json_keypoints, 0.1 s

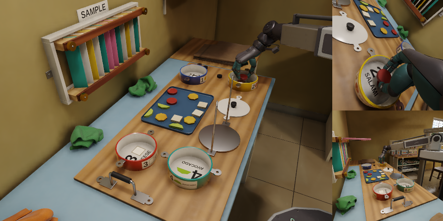R 367 -568 62, -1 1 -100, 99 15 -1, 33, tips 15 20 122, 24 68 123, 7 69 123, -8 29 66, -17 31 59. Base. Camera 629 539 640, 8 -81 -58, -100 -8 -2
{"arm": {"points": [368.6, -569.1, 182.2, 341.1, -572.5, 62.5, 393.8, -564.3, 62.0], "thumb": [15.3, 20.1, 122.0], "index": [24.0, 68.4, 122.7], "middle": [6.6, 68.6, 122.7], "ring": [-7.7, 29.1, 66.4], "little": [-17.0, 30.9, 58.7]}, "base": [0.0, 0.0, 0.000]}

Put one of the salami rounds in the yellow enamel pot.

{"arm": {"points": [368.1, -568.9, 160.2, 348.3, -571.5, 40.3, 386.5, -565.5, 40.1], "thumb": [16.0, 27.7, 120.8], "index": [23.5, 65.5, 122.3], "middle": [6.4, 65.0, 121.7], "ring": [-8.0, 28.9, 65.5], "little": [-16.4, 31.0, 59.7]}, "base": [0.2, 0.0, 0.000]}
